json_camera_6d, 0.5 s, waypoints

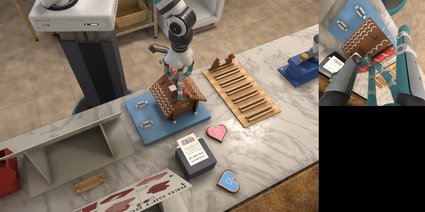R 71 -117 928, 1 55 83, 94 -30 18, 8, tips 0 -13 146, 95 -30 143, 7 9 147, -7 9 146, -100 -32 140. Base. Camera 927, -2 -55 -83
{"arm": {"position": [0.071, -0.117, 0.928], "rotation": [-0.353, -0.778, 0.520, 0.935, -0.302, 0.184], "gripper": 0.008, "thumb": [0.000, -0.013, 0.146], "index": [0.095, -0.030, 0.143], "middle": [0.007, 0.009, 0.147], "ring": [-0.007, 0.009, 0.146], "little": [-0.100, -0.032, 0.140]}, "base": [0.000, 0.000, 0.000]}

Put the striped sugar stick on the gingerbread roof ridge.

{"arm": {"position": [0.070, -0.119, 0.938], "rotation": [-0.433, -0.745, 0.508, 0.901, -0.369, 0.227], "gripper": 0.000, "thumb": [0.000, -0.005, 0.142], "index": [0.100, -0.032, 0.140], "middle": [0.004, 0.002, 0.142], "ring": [-0.005, 0.002, 0.142], "little": [-0.100, -0.032, 0.140]}, "base": [0.000, 0.000, 0.000]}
